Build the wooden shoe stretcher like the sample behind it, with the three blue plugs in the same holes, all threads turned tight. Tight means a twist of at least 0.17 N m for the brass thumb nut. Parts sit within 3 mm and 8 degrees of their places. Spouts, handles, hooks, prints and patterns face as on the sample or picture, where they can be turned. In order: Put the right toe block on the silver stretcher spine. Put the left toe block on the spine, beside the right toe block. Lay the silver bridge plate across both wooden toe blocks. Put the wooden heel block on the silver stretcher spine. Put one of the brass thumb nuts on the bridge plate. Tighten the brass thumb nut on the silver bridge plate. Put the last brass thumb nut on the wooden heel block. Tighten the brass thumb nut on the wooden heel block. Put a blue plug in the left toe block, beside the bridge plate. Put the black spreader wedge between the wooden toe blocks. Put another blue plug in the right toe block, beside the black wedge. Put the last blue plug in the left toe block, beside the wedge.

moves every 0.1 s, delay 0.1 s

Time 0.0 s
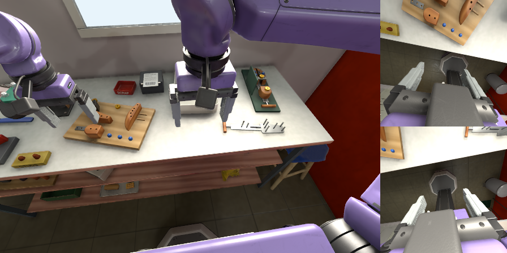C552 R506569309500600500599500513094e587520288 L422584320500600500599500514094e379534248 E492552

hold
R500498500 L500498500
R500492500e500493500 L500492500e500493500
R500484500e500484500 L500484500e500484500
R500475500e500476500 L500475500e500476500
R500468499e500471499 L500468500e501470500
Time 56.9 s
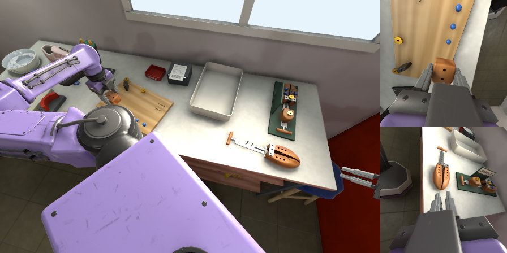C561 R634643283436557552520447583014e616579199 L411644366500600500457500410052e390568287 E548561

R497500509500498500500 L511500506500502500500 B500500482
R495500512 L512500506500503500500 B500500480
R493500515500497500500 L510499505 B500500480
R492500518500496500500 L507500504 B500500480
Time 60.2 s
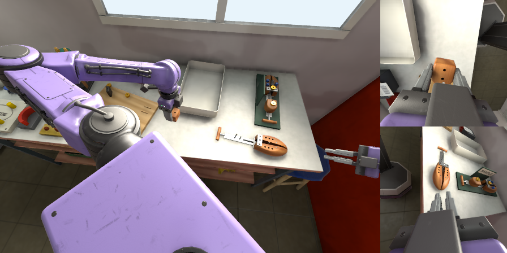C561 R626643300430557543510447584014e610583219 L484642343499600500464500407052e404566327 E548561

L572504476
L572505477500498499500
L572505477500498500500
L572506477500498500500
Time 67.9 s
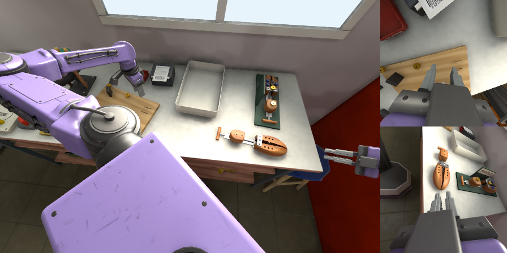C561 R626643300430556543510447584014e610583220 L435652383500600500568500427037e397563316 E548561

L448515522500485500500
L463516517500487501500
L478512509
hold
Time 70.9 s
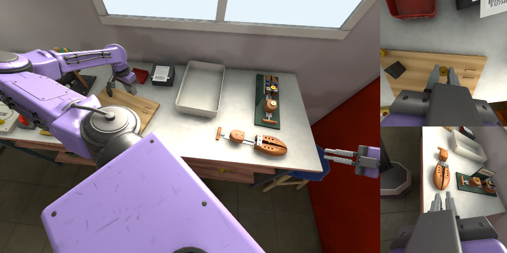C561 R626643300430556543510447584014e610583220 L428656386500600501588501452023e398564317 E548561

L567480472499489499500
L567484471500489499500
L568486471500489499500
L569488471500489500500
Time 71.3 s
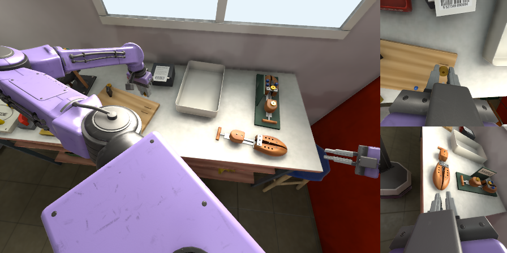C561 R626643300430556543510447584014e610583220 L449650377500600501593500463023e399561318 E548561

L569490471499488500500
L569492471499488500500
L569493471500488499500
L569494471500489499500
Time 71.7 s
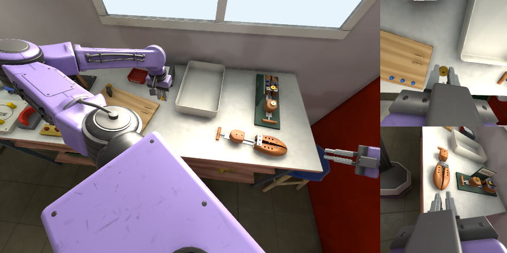C561 R626643300430557543510447584014e610583220 L471647368500600500597500475023e403562325 E548561

R498500501 L569495471500489499500
R489501506 L569496471500489500500
R478502514 L569497471500489500500
R465504522 L569498471500488500500
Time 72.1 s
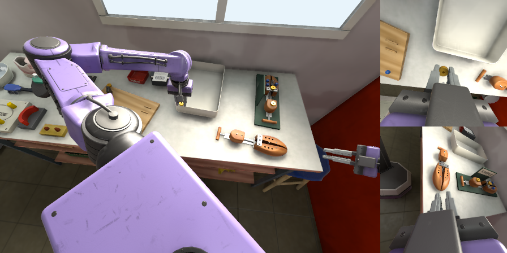C561 R625643301430557543510447585014e610583219 L493645359500600500599500486023e412568337 E548561

R456506528 L569499471500488499500
R451510530 L569499471500488499500
R450514531501499500500 L569501471500489499500e565523527
R452520530 L569502470500489500500e568524522
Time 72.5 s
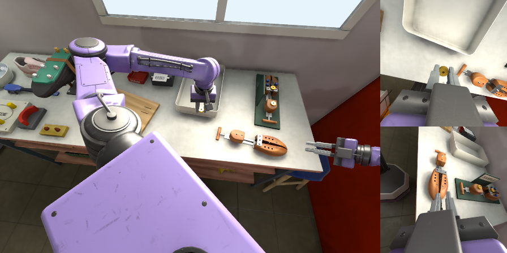C561 R611646309430557543510447585014e611583219 L514645350500600500600500499023e429576348 E548561

R456525527 L569503470500489500500e571523516
R466529521 L569505470500489499500
R477530514 L569506471501489499500
R488529507 L569508471501489499500e573514499
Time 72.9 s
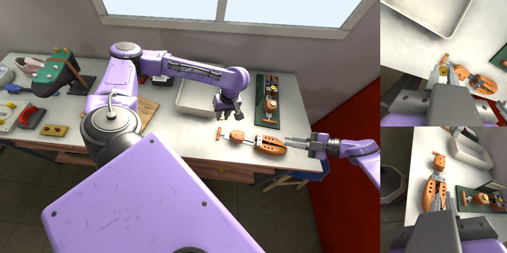C561 R598654318429556543509447584014e607587223 L536646341499600500599501511023e451583354 E548561

R495525503 L568510471500488499500e571512494
R498520501 L567514472500488499500e568513488
R500515500 L562518474500489499500e563512484
R500512500 L548522480500490499500e549514483
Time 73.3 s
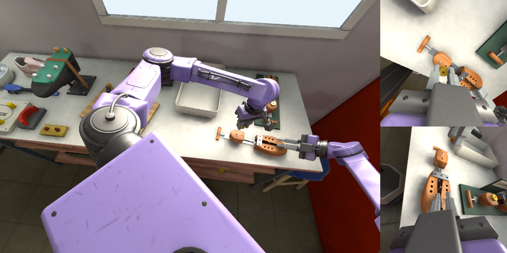C561 R596661319429556543509447584014e603592227 L558650332499600500597501524023e474587353 E548561

R500510500500500500500 L533522486500492499500
R499510500 L518517493
hold
hold
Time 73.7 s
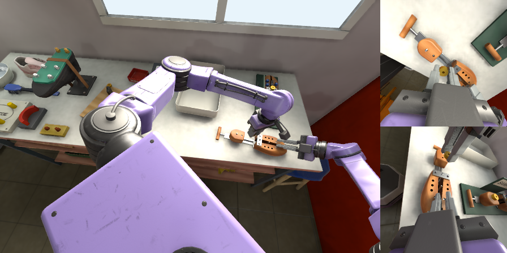C561 R597662320429555544510446584013e602594230 L569656327500600500595500531023e488591349 E548561

L502503502
hold
hold
L511502497
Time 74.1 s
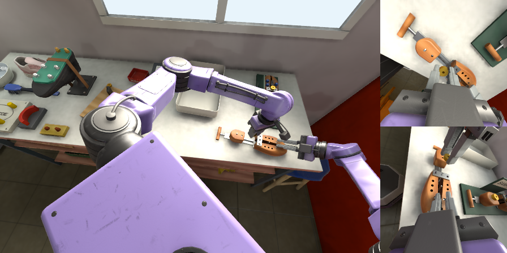C561 R597662320429555544510446584013e602594229 L569656327500600500595500532023e489591349 E548561

L521503493
L528505491
L528508491e525504486
L520509494e517506489
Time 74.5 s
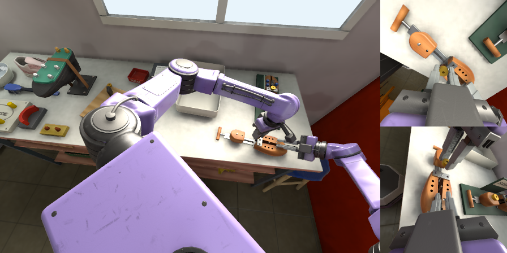C561 R597662320429555544510446584013e603594229 L575657325500600500595500532023e494591347 E548561

L511509498e509507493
L504507501
L502507501
L501507501
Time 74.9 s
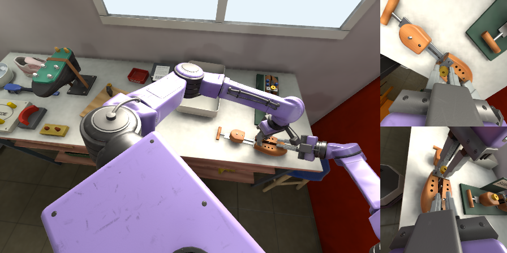C561 R597662320429555544510446584013e603594229 L578659324500600500595500532023e498593344 E548561

L501507501
hold
hold
hold
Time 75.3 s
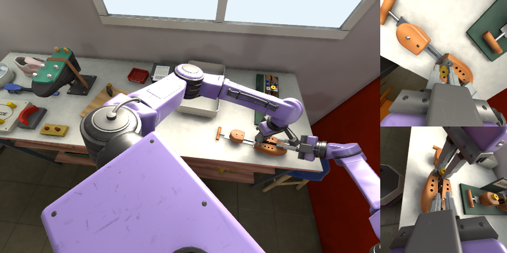C561 R597662320429555544510446584013e602594229 L578661324500600500595499532022e498594344 E548561

L501501501500522500500e500503499
L501501501500544500500
L501501501500563500500e499506498
L501501501500570501500e499507497
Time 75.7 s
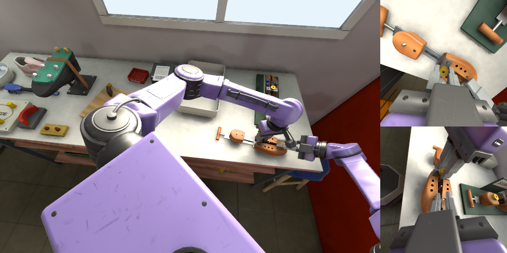C561 R597662320429555544510446584013e603594229 L579661324501600500600499506022e498594344 E548561

L501501501500573501500
L501501501500573500500e499508497
L501501501500574500500
L501501501500574500500e498508497
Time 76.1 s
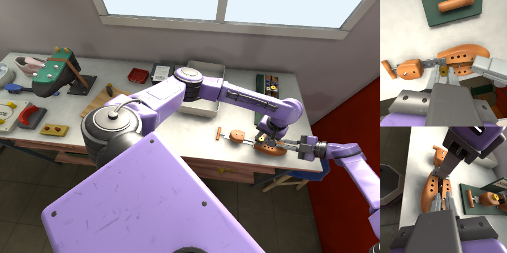C561 R597662320429555544510446584013e603594229 L579661324500600500575500434022e498596343 E548561

L501501501500574500500
L501501501500574500500e499508497
L501501501500574500500
L501501501500574500500e499508497
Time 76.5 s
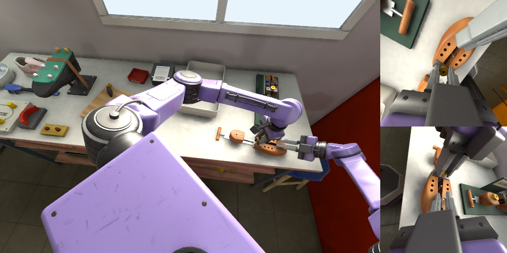C561 R597662320429555544510446584013e602594229 L578661324500600500504500400022e497598342 E548561

L501501501500574500500
L501501501500574500500e499507497
L501501501500574500500
L501501501500574500500e499507497
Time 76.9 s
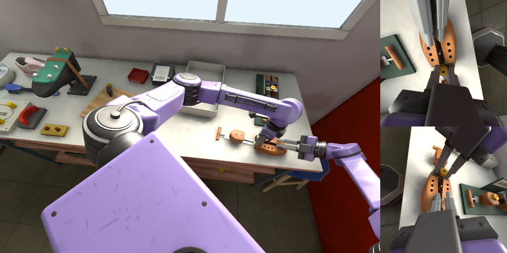C561 R597662320429555544510446584013e602594229 L578661324500600500430500428022e497600341 E548561

L501501501500574500500
L501501501500574500500e499507497
L501501501500574500500
L501501501500574500500e499506497
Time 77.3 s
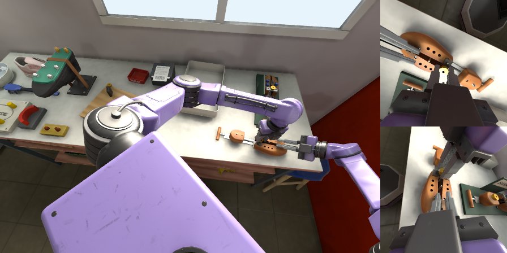C561 R597662320429555544510446584013e602594229 L578661324500600500400500501022e497601341 E548561

L501501501500574500500
L501501501500573500500e498506497
L501501501500573500500
L501501501500574500500e498506497
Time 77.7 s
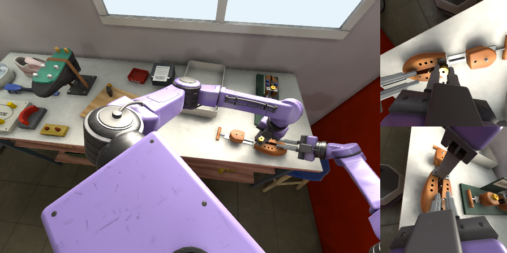C561 R597662320429555544510446584013e602594229 L579661324500600500431500573022e497603340 E548561

L501501501500574500500
L501501501500574500500e498505498
L501501501500574500500e498506498
L500501501500570500500
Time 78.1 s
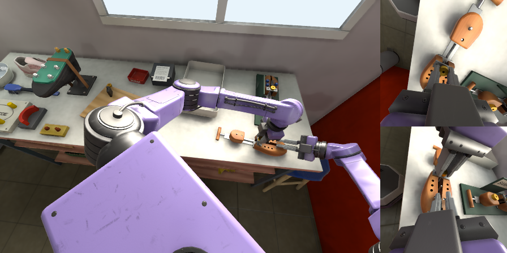C561 R597662320429555544510446584013e602594229 L579661324500600500505500600022e497604339 E548561

L501501501500552500500
hold
hold
hold
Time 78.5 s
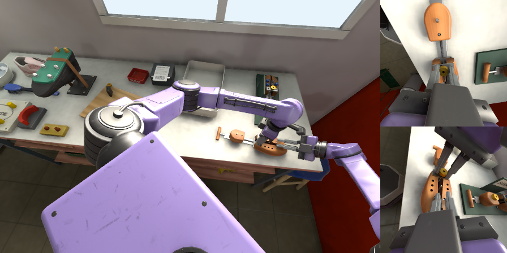C561 R597662320429555544510446584013e603594229 L579661324500600501555499583022e496605339 E548561

hold
hold
L501501501499477500510e499502499
L501501501499454500508
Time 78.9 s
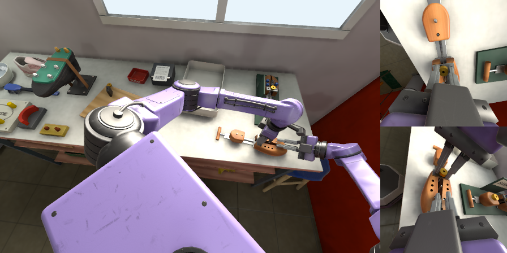C561 R597662320429555544510446584013e603594229 L579661324500600501556499583025e496605339 E548561

L501501502500435500500e500499500
L501501502500427500500
L500501502500425500500e500497502
L500500502500424500500e499497502
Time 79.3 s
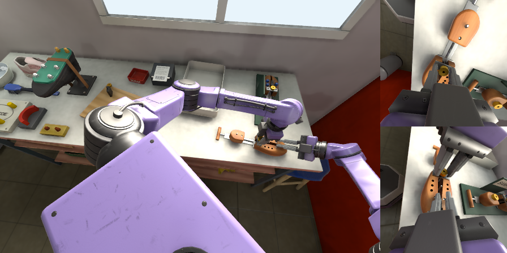C561 R597662320429555544510446584013e602594229 L579661324500600500493500600030e496605339 E548561

L500500501499423500500
L500500501499423500500e499496503
L501501501499423500500e501496502
L501501501500424501500
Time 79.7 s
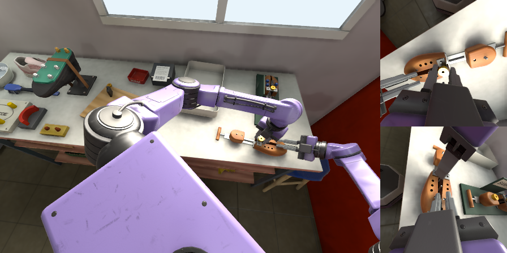C561 R597662320429555544510446584013e602594229 L578661324501600500421500561030e496603340 E548561

L501501502500424501500e503496501
L501501502500424500500
L501502501500423500500e500497502
L501501501500423500500
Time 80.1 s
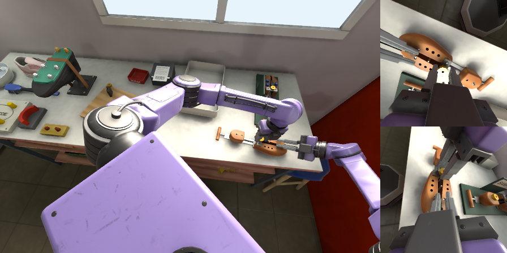C561 R597662320429555544510446584013e602594229 L578661324500600501401500483030e496602341 E548561

L501501501499424500500e500496502
L501501502499424500500e501496502
L501501501499424500500
L501501501500423500500e501495502
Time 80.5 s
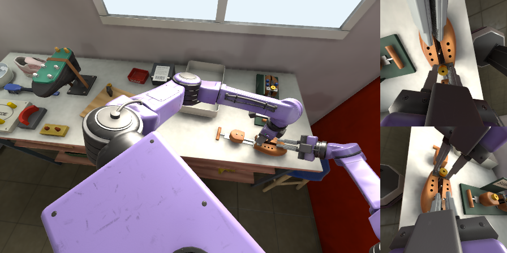C561 R597662320429555544510446584013e603594229 L578661324500600500446500416030e497600342 E548561

L501501502500423500500
L501501502500423500500e501496501
L501501502499424500500
L501501502499424500500e502496501
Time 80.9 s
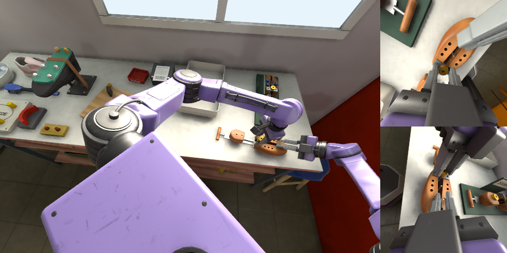C561 R597662320429555544510446584013e603594229 L578661324500600501527501404030e497598343 E548561

L501501502499424500500
L501501501499423500500e501495502
L501501501500423500500
L501501501500427500500e502496501
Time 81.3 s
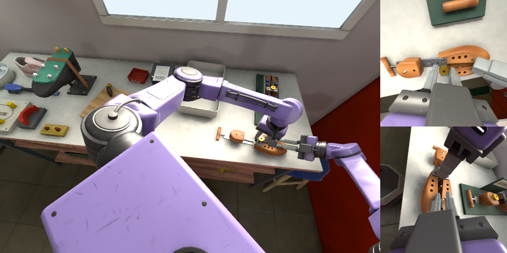C561 R597662320429555544510446584013e602594229 L578661324500600500589500455030e497596343 E548561

L501501502500447500500
L501501501499469500500
hold
hold
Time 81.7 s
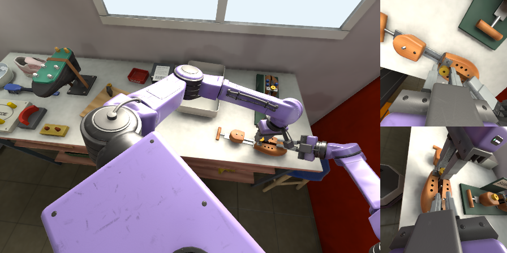C561 R597662320429555544510446584013e603594229 L578661324500600500600500510030e498594344 E548561

hold
hold
L501501502500524500470
L501502502500547500500e501505498
